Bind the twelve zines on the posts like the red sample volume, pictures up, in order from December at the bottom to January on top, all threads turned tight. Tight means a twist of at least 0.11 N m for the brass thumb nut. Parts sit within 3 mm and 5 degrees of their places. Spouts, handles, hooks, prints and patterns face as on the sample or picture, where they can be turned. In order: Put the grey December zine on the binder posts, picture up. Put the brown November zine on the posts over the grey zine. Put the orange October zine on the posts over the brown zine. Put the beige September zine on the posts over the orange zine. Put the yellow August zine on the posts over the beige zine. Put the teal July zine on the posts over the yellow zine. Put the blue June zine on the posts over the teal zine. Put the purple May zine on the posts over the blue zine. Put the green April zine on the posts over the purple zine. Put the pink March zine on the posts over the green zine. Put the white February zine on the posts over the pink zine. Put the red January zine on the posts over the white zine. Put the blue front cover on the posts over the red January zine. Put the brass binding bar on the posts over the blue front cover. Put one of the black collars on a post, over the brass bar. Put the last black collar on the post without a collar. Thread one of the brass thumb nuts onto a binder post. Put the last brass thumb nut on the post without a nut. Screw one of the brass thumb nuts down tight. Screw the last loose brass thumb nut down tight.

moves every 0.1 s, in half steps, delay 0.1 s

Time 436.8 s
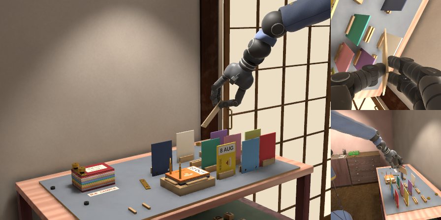C511 R547565625449576540430436532000t500489676i515510678m485510678e690459560

R479524446505476531500
R478524448505476531500
R478526448505474531500
R478526448505474531500
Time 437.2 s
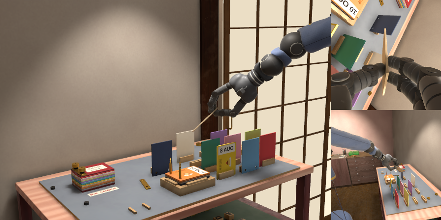C511 R542570614427561532442421518000t500489676i515510678m485510678e702475559

R476526447505474531500e526572512
R476528447505474531500e511562518
R476528447507476531500
R476528449507476531500
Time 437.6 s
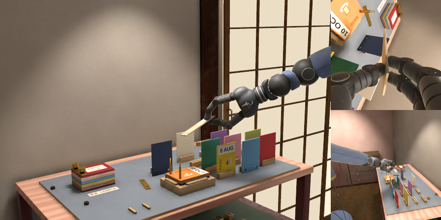C511 R536576603411542519459409505000t500489676i515510678m485510678e706489562

R475536451505474531500
R478546454506474529500
R479564458506476529500
R481574465506478529500
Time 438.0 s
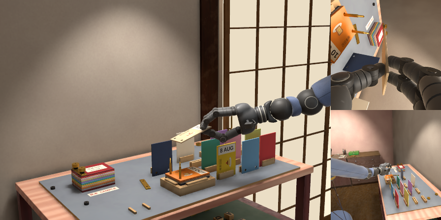C511 R531584593402521504479402495000t500489676i515510678m485510678e703506570

R487568475504482522500
R492550485502488513500e463552535
R497524491502494507500e483532516
Re491516508
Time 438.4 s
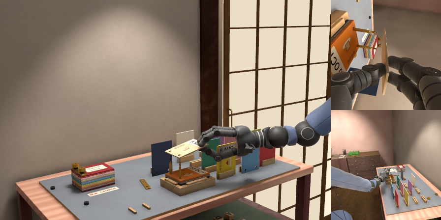C511 R529597588400506493495401490000t500489676i515510678m485510678e696517577

R499498496
hold
hold
R500498500
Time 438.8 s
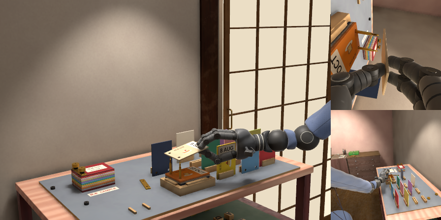C511 R529597587400506493495401490000t500489676i515510678m485510678e695517578

R500500500
R502508499498498501500
R503518497495496503500
R502522499
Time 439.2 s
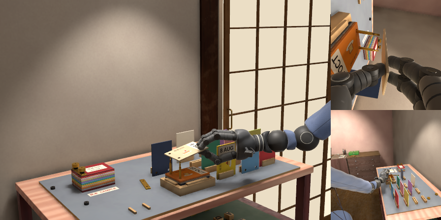C511 R529598588400506492495400491000t500489676i515510678m485510678e694518579

R501522498i500482491
R499524498
R499526498
R499524498504500495500
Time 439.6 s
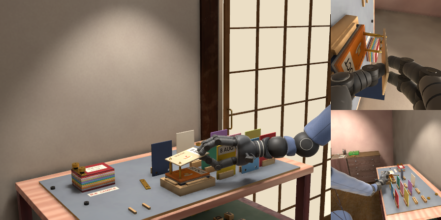C511 R529604588400505491496400492000t500489676i515510678m485510678e691521581

R499520498507500490500
R497512495510500486500
R497506495511500484500
R499502496508500488500
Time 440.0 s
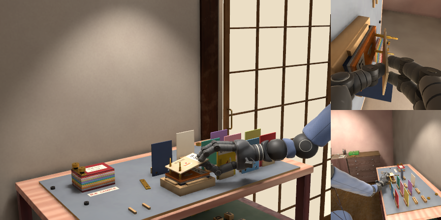C511 R529608587401512492489401487000t500489676i515510678m485510678e690517581

R499498498
hold
hold
R501500498t500516492i500487494m500487494
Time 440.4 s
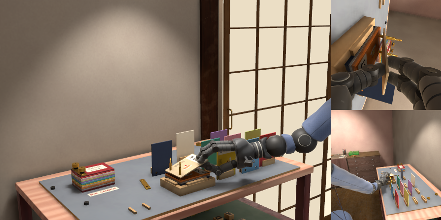C511 R528609587402516492485402485000t500489676i515510678m485510678e690516581

R501502498t500505498i500495498m500495498
Rt500499500i500501500m500501500
Rt500498500i500502500m500502500
R504498501501502498500t500497500i500503500m500503500
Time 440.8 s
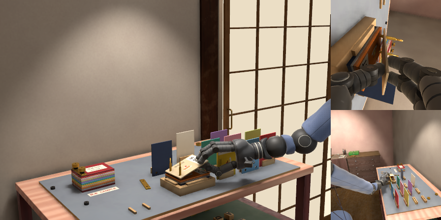C511 R529609587402516492485402485001t500488676i515511678m485511678e690516581

R507500504501504498500t500496500i500504500m500504500
R514502508499506496500t500495500i500505500m500505500
R516504511500508494500
R517504511500510492500i500502500
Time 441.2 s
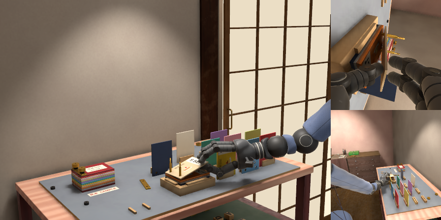C511 R531610589402519495482403486011t500483676i515516678m485515678e692514580

R516504509500508492500e514496489
R512504508500508494500
R510506507501506496500
R508510507501506496500
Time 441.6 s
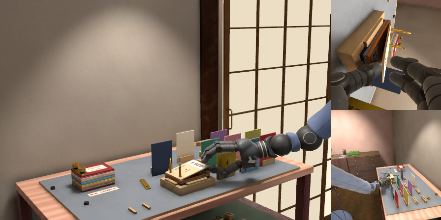C511 R534612591403523501477404487013t500482676i515517678m485517678e694513578

R509510505500506494500
R516496496
R522476490502498499500t500497500i500503500m500503500
R519446491511488497500
